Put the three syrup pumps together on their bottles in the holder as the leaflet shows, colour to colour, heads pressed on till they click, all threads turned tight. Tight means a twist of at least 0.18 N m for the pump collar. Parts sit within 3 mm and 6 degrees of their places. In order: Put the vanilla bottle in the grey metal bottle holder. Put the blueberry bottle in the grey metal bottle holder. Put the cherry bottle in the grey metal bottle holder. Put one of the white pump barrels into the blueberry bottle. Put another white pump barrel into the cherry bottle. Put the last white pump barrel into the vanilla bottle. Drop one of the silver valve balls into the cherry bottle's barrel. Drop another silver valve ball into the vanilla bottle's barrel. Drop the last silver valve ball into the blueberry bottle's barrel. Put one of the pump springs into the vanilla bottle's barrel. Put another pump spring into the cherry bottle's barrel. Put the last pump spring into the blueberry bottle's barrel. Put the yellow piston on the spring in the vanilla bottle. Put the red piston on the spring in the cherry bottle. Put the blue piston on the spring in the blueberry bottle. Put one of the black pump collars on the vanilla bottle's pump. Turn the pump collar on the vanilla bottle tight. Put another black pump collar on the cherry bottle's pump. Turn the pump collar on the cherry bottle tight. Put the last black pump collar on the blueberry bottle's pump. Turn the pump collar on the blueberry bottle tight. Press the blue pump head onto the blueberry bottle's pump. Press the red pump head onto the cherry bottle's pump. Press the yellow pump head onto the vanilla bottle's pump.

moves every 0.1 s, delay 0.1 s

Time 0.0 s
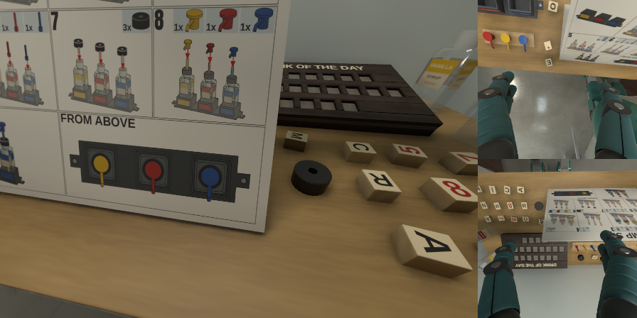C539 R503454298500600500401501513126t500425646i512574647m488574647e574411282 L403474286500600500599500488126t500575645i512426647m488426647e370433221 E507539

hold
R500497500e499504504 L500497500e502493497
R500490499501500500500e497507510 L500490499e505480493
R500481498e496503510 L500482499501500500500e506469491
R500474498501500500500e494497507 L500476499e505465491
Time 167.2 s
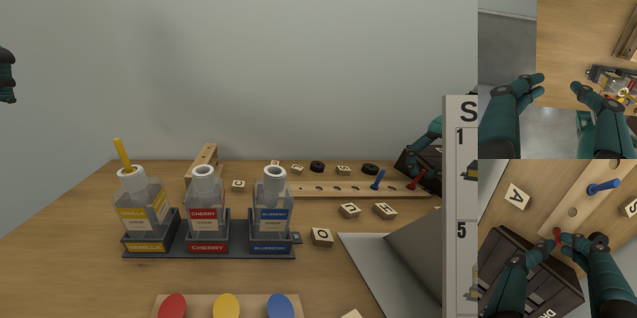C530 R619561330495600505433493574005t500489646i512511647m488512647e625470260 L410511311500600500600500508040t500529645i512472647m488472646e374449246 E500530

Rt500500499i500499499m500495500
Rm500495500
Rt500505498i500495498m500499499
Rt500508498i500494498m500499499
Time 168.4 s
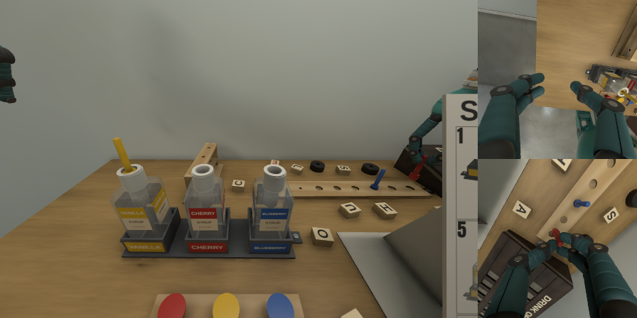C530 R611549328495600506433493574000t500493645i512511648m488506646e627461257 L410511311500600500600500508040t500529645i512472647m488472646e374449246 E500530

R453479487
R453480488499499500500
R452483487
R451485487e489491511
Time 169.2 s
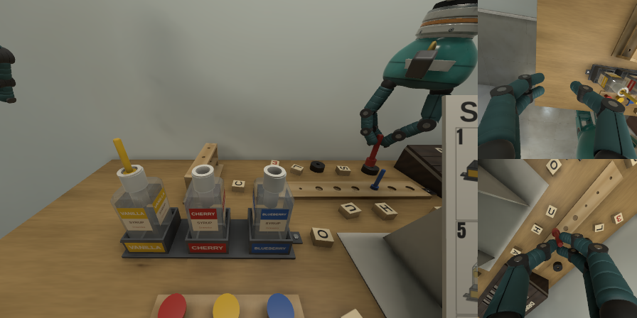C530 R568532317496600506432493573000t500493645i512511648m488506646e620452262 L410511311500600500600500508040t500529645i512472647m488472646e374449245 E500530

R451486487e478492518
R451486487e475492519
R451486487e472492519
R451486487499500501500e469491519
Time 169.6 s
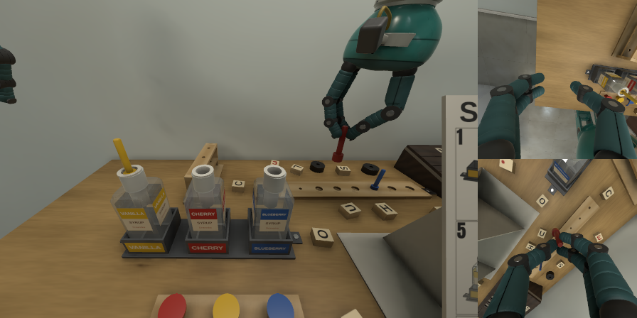C530 R546526312496600505432493573000t500493645i512511648m488506646e610448271 L410511311500600500600500508040t500529645i512472647m488472646e374449246 E500530

R451485487
R451487487
R450487488
R450490487
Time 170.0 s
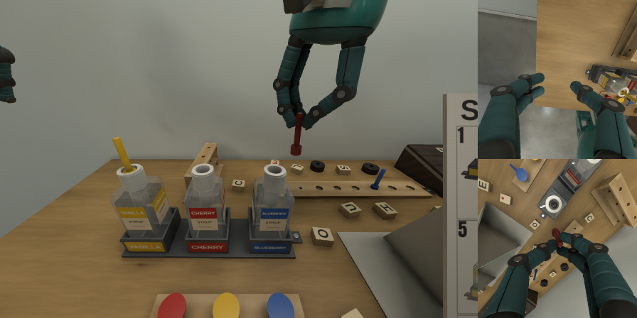C530 R524519306495600505432493573000t500493645i512511648m488506646e596444279 L410511311500600500600500508040t500529645i512472647m488472646e374449246 E500530

R450492487e456493512
R451494488e455493509
R455497488500500500500
R468505491
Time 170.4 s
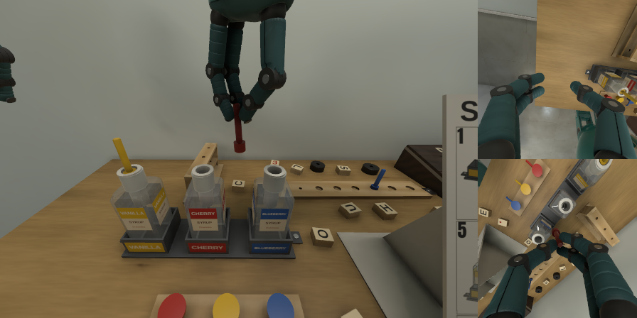C530 R502516301495600505432493573000t500493645i512511648m488506646e576442284 L410511311500600500600500508040t500529645i512472647m488472646e374449245 E500530

R481511495t500503499i500492497
R492509498
R498504500
hold
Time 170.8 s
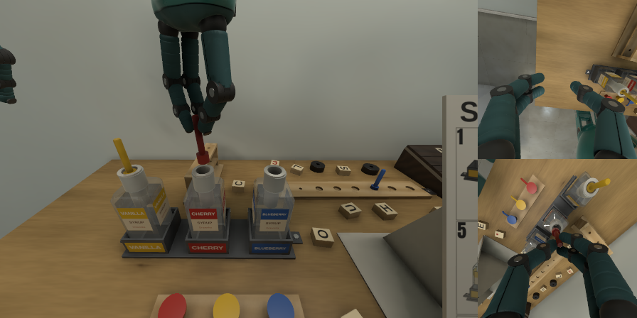C530 R492519298496600505433493573000t500492646i512511648m488506646e567444286 L410511311500600500600500508040t500529645i512472647m488472646e374449246 E500530

hold
hold
R501507500501500502500
R501513499502500504500
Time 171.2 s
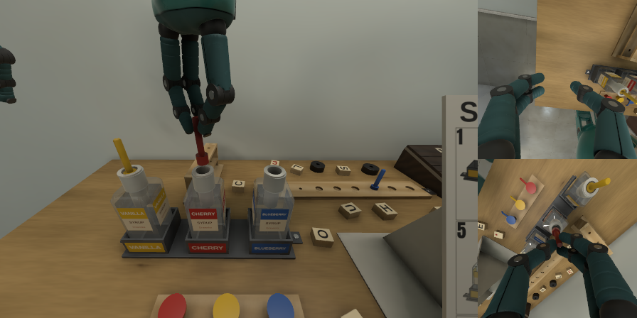C530 R492519299495600505432493573000t500492646i512510648m488506646e567444286 L410511311500600500600500508040t500529645i512472647m488472646e374449246 E500530

R501515499502500503500
R500512500
R499508500
hold
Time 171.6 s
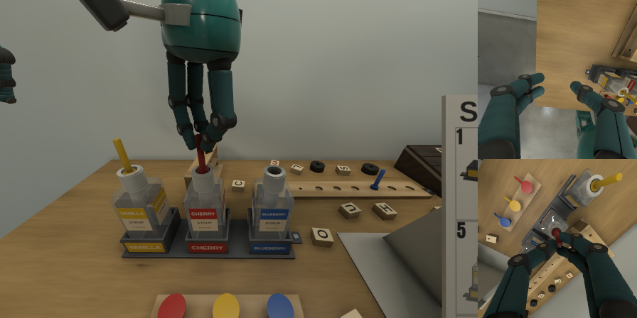C530 R492525298492599507433489573000t500492646i512510648m488506646e569447287 L410511311500600500600500508040t500529645i512472647m488472646e374449245 E500530

hold
R501500500
hold
hold
Rt500503499i500494498
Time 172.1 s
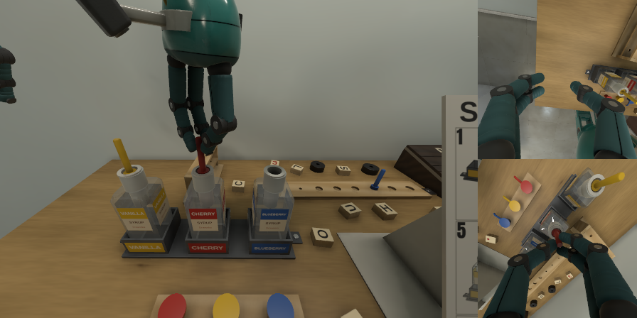C530 R492526298492599507433489573000t500492646i512510648m488506646e569447287 L410511311500600500600500508040t500529645i512472647m488472646e374449246 E500530

Rt500501500i500498499
Rt500499500i500501500m500501500
Rt500498500i500502500m500503500
Rt500497500i500503500m500504500
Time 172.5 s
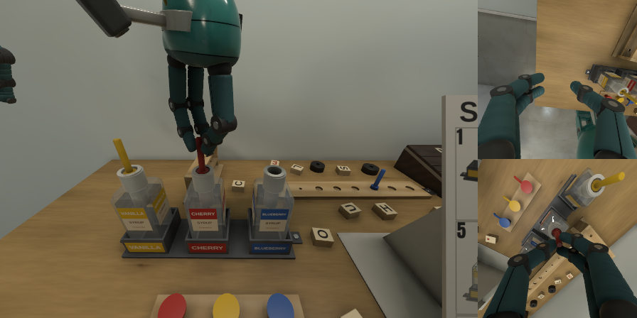C530 R492526298492599507433489573001t500491646i512512648m488506646e569447287 L410511311500600500600500508040t500529645i512472647m488472646e374449246 E500530

Rt500496499i500504499m500505500
Rt500491499i500508499m500509500
Ri500505499m500509500
Rm500507501
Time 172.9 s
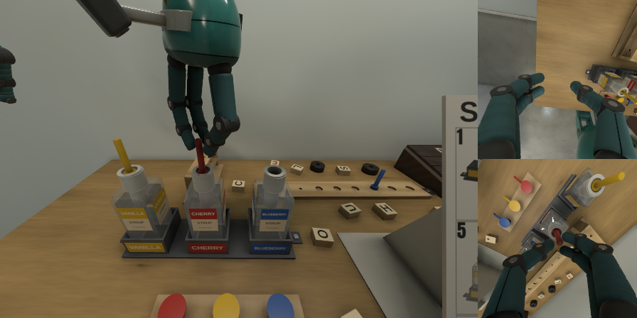C530 R492526298492599507433489573013t500485645i512517647m488512646e569447287 L410511311500600500600500508040t500529645i512472647m488472646e374449246 E500530

hold
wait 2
R500499500
R500492500
R502483501
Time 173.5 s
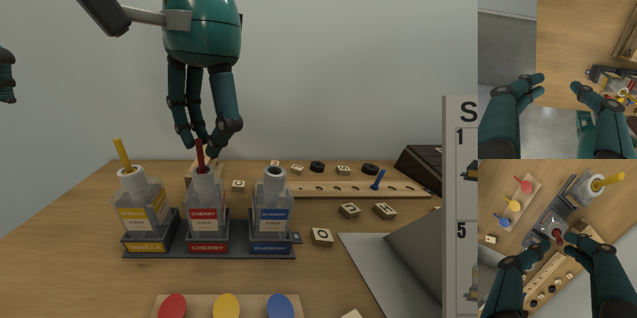C530 R492526298492599507433489573020t500481645i512518647m488518647e569447287 L410511311500600500600500508040t500529645i512472647m488472646e374449246 E500530

R511479503500502500500e511486495
R522481506500504500500e520486493
R535494511499506500500
R544506515500507499500
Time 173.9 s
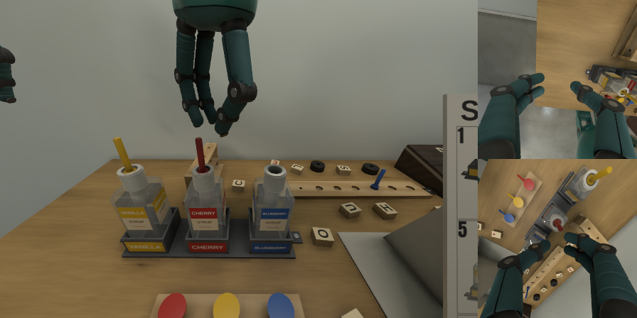C530 R497518300492599508435489575020t500481645i512518647m488518647e574442285 L410511311500600500600500508040t500529645i512472647m488472646e374449246 E500530

R548515515500508499500
R548516515499508500500
R548516515499507499500e535506487
R547515515500507499500e531505486
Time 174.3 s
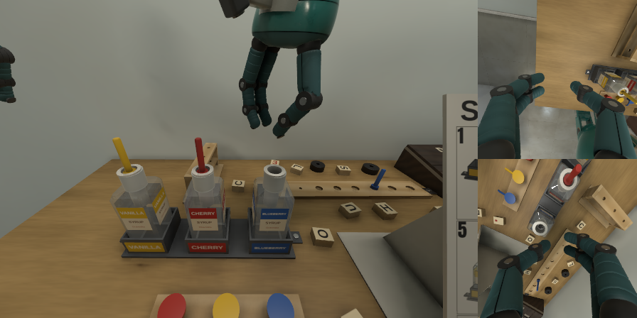C530 R518522306493599508444490582020t500481645i512518647m488518647e591446281 L410511311500600500600500508040t500529645i512472647m488472646e374449246 E500530

R547515515500508499500e532507485
R548517515499508499500e529509486
R547515516500507500500e527508485
R547514516500508500500e525507484
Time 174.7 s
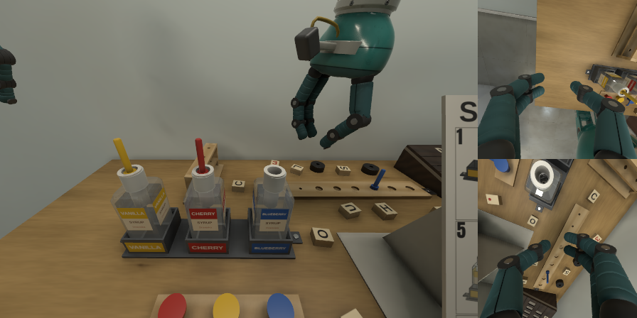C530 R539530312495600507454491588020t500481645i512518647m488518647e605449275 L410511311500600500600500508040t500529645i512472647m488472646e374449246 E500530

R548515515500508499500e521508485
R547515515500507499500e519508486
R547516515500507500500e517508487
R548517515499508500500
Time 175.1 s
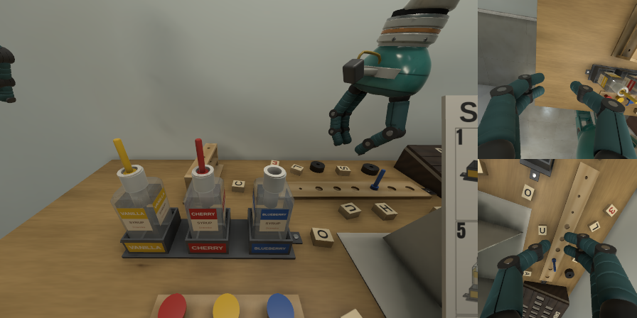C530 R560536319496600508464491593020t500481645i512518647m488518647e615452268 L410511311500600500600500508040t500529645i512472647m488472646e374449245 E500530

R548514516500508499500
R547516515500508499500
R545517515500507500500
R540518514500506500500
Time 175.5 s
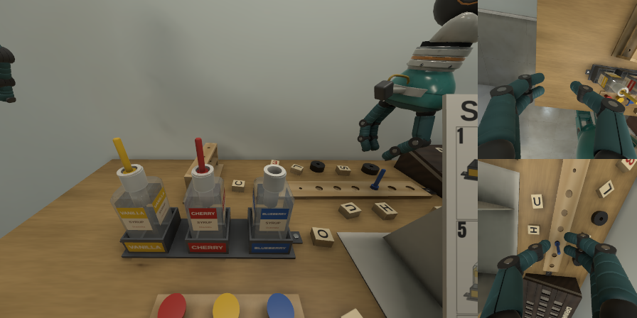C530 R582543325498600507476492597020t500481645i512518647m488518647e621456263 L410511311500600500600500508040t500529645i512472647m488472646e374449246 E500530

R527519509500505499500e500508501
R514519505500503499500e497505504
R505512502e498505503
R500506500500501500500
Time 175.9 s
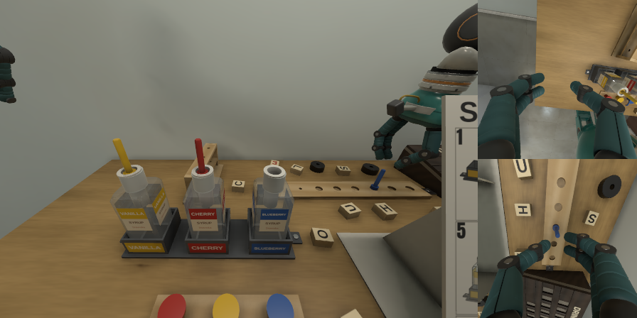C530 R594551329499600507483493598020t500481645i512518647m488518647e621461263 L410511311500600500600500508040t500529645i512472647m488472646e374449245 E500530

hold
hold
hold
hold
R501507500
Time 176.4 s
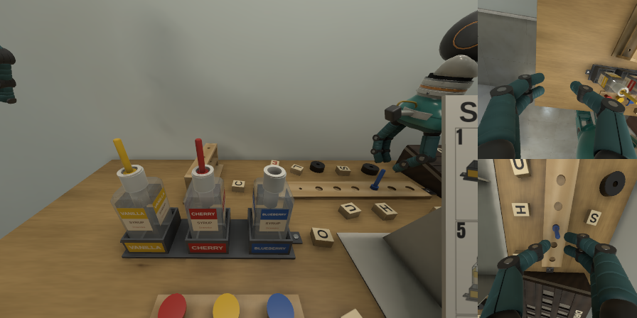C530 R594553329499600507484493598020t500481645i512518647m488518647e621462264 L410511311500600500600500508040t500529645i512472647m488472646e374449246 E500530

R502514499
R501517499
R500515501
R500510500
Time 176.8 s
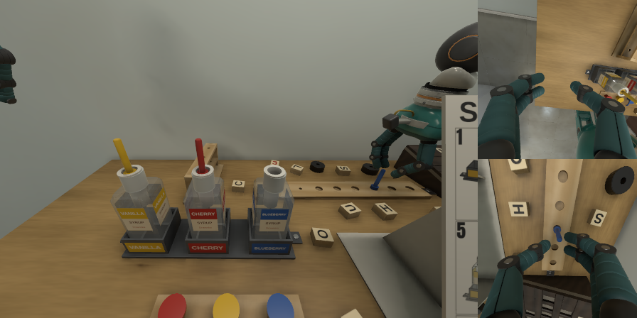C530 R595558329499600507484493598020t500481645i512518647m488518647e621464264 L410511311500600500600500508040t500529645i512472647m488472646e374449246 E500530

hold
R500500500
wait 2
Rt500504500i500496500m500496500
Rt500505500i500495500m500495500
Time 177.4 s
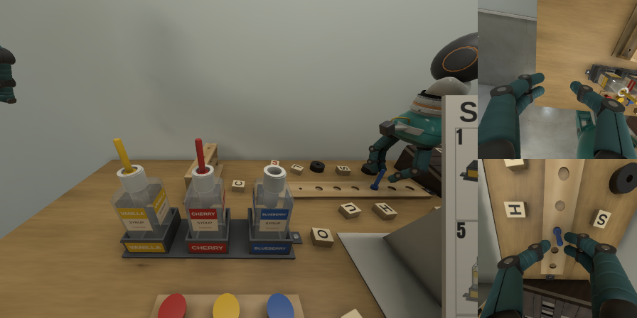C530 R595560329499600507484493598020t500481645i512518647m488518647e621466265 L410511311500600500600500508040t500529645i512472647m488472646e374449246 E500530

Ri500495500m500495500
Rt500505500i500495500m500495500
Rt500505500i500495500m500495500
Ri500495500m500495500
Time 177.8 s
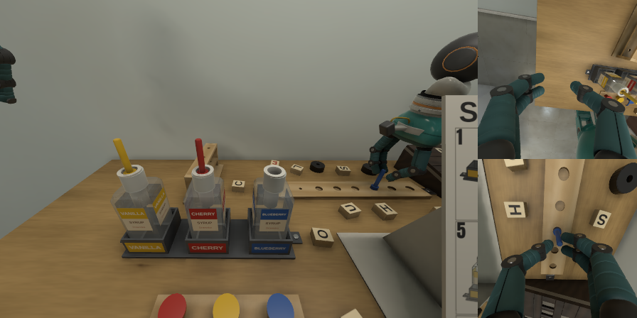C530 R595560329499600507484493598010t500486645i512513647m488513647e621466265 L410511311500600500600500508040t500529645i512472647m488472646e374449246 E500530

Rt500505500i500494500m500495500
Rt500505500i500494500m500495500
Rt500502499i500498499m500499499
R500501500t500503498i500496498m500498499
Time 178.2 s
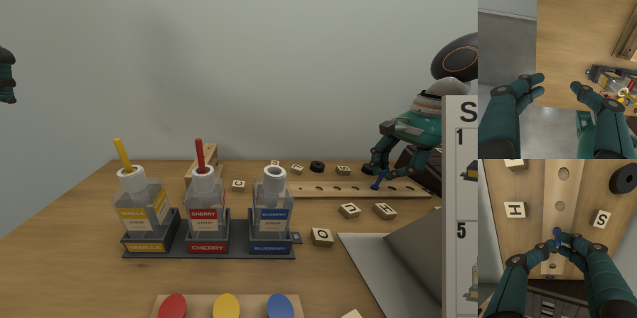C530 R595560329499600507484493598001t500490646i512510648m488507647e621466265 L410511311500600500600500508040t500529645i512472647m488472646e374449246 E500530

R500500500i500496497
R500494500t500506498i500493497m500497499
R499487499
R491479496
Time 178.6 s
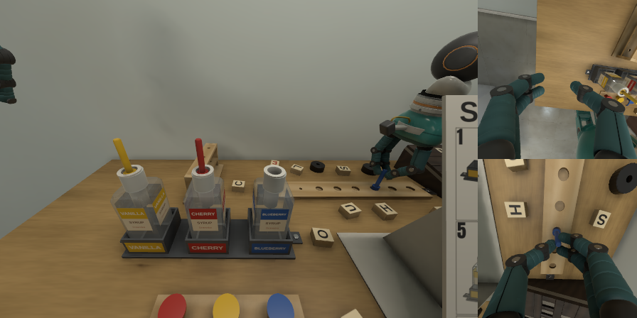C530 R595559329499600507484493598000t500491645i512510647m488505646e621465264 L410511311500600500600500508040t500529645i512472647m488472646e374449245 E500530

R481474492
R469474486e498481499
R460476482
R456477481
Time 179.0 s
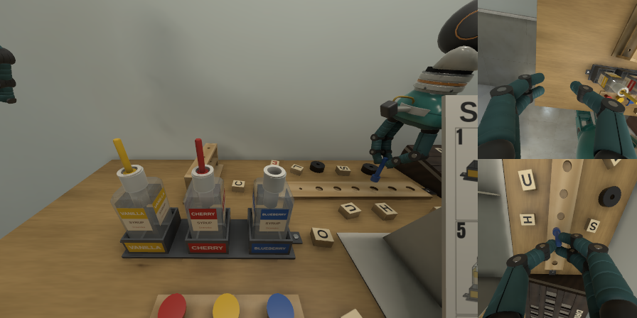C530 R587549326499600507484493598000t500492645i512510647m488504645e621459263 L410511311500600500600500508040t500529645i512472647m488472646e374449246 E500530

R455477481
R455478481
R456478480
R456478480e483485511
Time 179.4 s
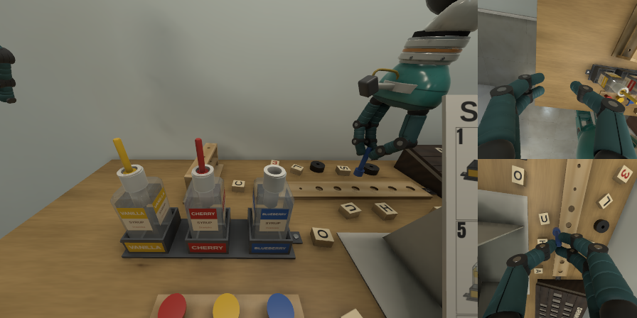C530 R567539318499600508484492598000t500492645i512510647m488504645e618453265 L410511311500600500600500508040t500529645i512472647m488472646e374449246 E500530

R456478481
R456478481499500499500
R456479480
R456478481
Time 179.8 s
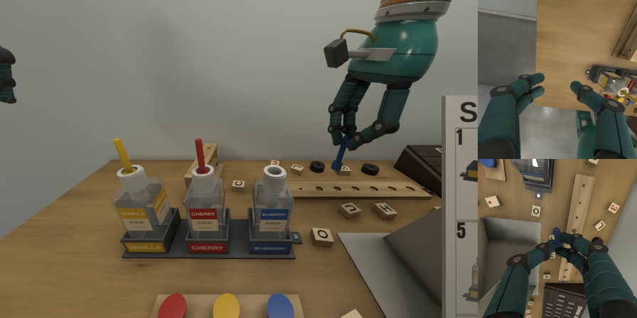C530 R547529309500600507484493598000t500492645i512510647m488504645e610447271 L410511311500600500600500508040t500529645i512472647m488472646e374449246 E500530

R456478481
R457480481e470485512
R460483482e470485510
R470493487
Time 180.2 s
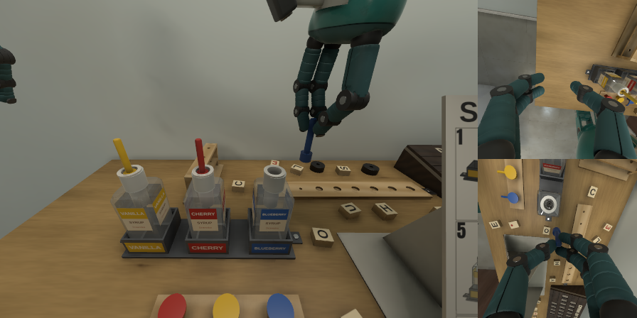C530 R528520301500600507484493598000t500492645i512510647m488504645e597441277 L410511311500600500600500508040t500529645i512472647m488472646e374449246 E500530

R481504492
R491507497
hold
R500501500
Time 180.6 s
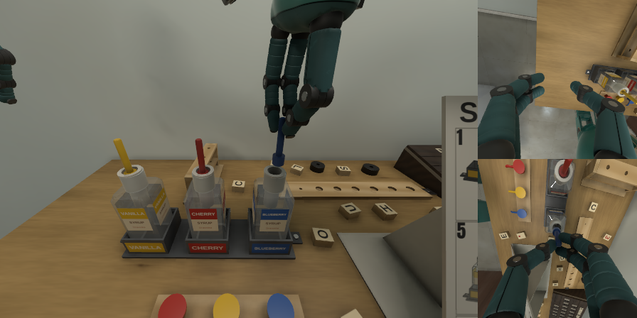C530 R518519297500600507484493598000t500492645i512510647m488504645e589440280 L410511311500600500600500508040t500529645i512472647m488472646e374449246 E500530

hold
hold
hold
R500507500500499501500
R500513500500499502500
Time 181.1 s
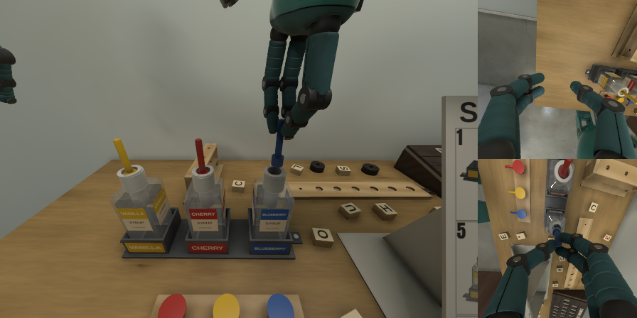C530 R518520297499600507484493598000t500492645i512510647m488504645e589440280 L410511311500600500600500508040t500529645i512472647m488472646e374449245 E500530

R500514500
R500512501
R500508500
hold
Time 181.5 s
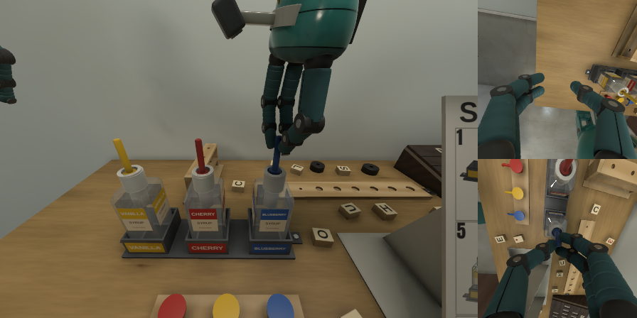C530 R518526297498600507483493598000t500492645i512510647m488504645e589444281 L410511311500600500600500508040t500529645i512472647m488472646e374449245 E500530

hold
R500500500
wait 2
Rt500502499i500497499
Rt500500499i500499500
Rt500498500i500501500m500502500
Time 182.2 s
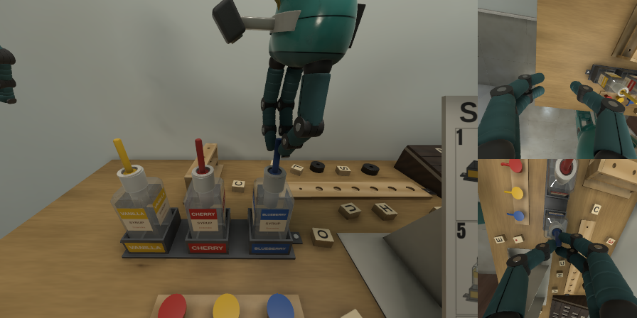C530 R518526297498600507483493598000t500491645i512510647m488504645e589444281 L410511311500600500600500508040t500529645i512472647m488472646e374449245 E500530

Rt500497500i500503500m500503500
Rt500496500i500504499m500505500
Rt500492500i500508499m500510501
Ri500506499m500511501
